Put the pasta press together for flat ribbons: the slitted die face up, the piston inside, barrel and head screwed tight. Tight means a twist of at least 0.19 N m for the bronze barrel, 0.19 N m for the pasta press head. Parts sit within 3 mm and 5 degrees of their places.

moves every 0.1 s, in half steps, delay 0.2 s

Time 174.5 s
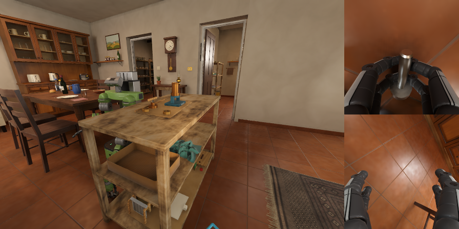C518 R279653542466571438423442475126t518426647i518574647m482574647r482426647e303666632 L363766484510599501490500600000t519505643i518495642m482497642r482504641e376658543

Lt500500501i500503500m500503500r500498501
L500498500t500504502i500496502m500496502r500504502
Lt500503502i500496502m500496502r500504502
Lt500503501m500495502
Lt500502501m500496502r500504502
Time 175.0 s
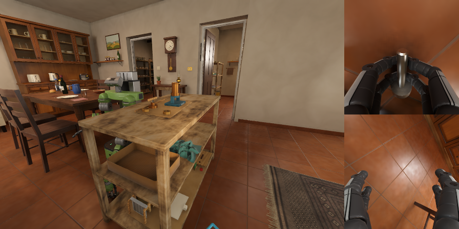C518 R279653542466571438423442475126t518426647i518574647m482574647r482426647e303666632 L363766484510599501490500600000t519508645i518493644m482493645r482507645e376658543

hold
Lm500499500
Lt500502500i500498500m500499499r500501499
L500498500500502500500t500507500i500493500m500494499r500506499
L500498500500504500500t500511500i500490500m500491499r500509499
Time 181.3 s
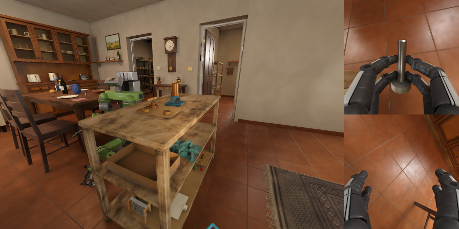C518 R279653542466571438423442475126t518426647i518574647m482574647r482426647e303666632 L336700453470575441419512557009t519513646i518487646m482487646r482513646e381651562

L487468482493492518500
L493482490
hold
L500498503500500500500
hold
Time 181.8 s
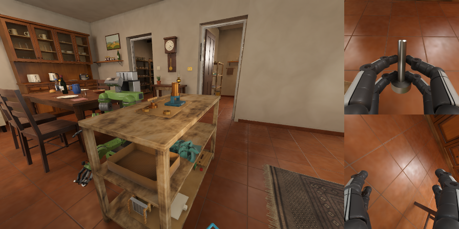C518 R279653542466571438423442475126t518426647i518574647m482574647r482426647e303666632 L331690446463564433413500549009t519513646i518487646m482487646r482513646e380651561

L500496500
R501496502 L500494500
R500490500e500492500 L501490502e500496500
R500484500e500484500 L501482502e501488502
R500478503e501478502 L500474500e500478500
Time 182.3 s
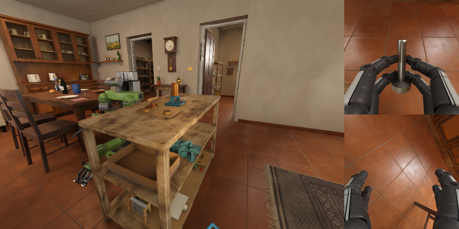C518 R279653542466571438423442475126t518426647i518574647m482574647r482426647e303666631 L331690446463564433413500549009t519513646i518487646m482487646r482513646e381651561

R500472503e501472502 L500470500e500470500
R501464502e500466500 L501464502e500466500
R500460500e500462497 L501458502e500464500
R500454500e500460493 L498452501e500460500
R501450502e500458493 L498450501e500458500
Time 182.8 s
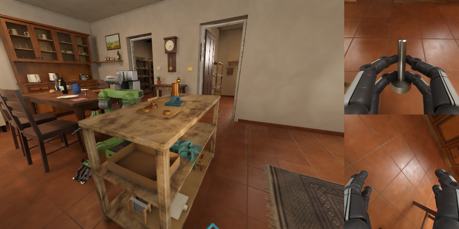C518 R279646542466571438423442475126t518426647i518574647m482574647r482426647e303659631 L331683446463564433413500549009t519513646i518487646m482487646r482513646e381645561

R501454502e500458497 L501452502i500520491r500480490e500458500
R500456500e500458500 L501456502e500458500
R498456501e500458500 L500456500e500458500
R500458503e500458500 L500456500e500458500
R501458502e500460500 L501456502m500520491e500458500
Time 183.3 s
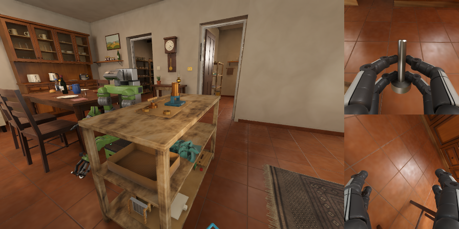C518 R279632542466571438423442475126t518426647i518574647m482574647r482426647e303646630 L331670446463564433413500549009t519513646i518487646m482487646r482512646e381631561

R501458502e500458500 L501456502e500458500
R500456500e500458500 L498454501e500458500
R500460500e501458502 L498458501e500458500
R501458502e500458500 L501456502e500458500
R500458503e500460500 L501458502e500458500
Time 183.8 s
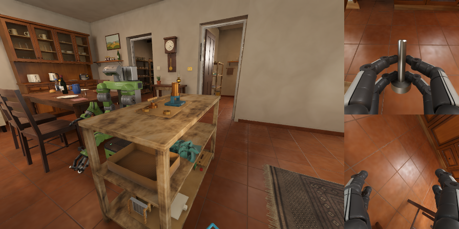C518 R279621542466571438423442475126t518426647i518574647m482574647r482426647e303634630 L331658446463564433413500549009t519513646i518487646m482487646r482512646e381620561

R500456503e499460498 L501454502e500458500
R501458502e500460500 L501456502e500460500
R500460500e500460500 L500458500e500460500
R500460500e500460500 L498460501e500460500
R501460502e500460500 L500458503e500460500
